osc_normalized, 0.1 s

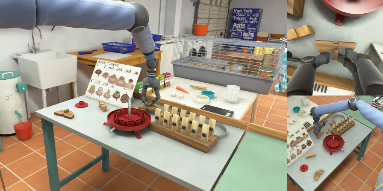R 971 -456 869, 0 0 -100, 2 100 0, 8, tips 0 -15 176, 15 16 177, -15 16 178. Base. Camera -328 -880 1415, 88 32 -34, 35 -93 4

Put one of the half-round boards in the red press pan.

[-0.134, 0.018, 0.108, -0.008, 0.008, -0.041, 1.00, 0.000, 0.000, 0.000, 0.000, 0.000, 0.000, 0.000, 0.000, 0.000, 0.000, 0.000, 0.000]
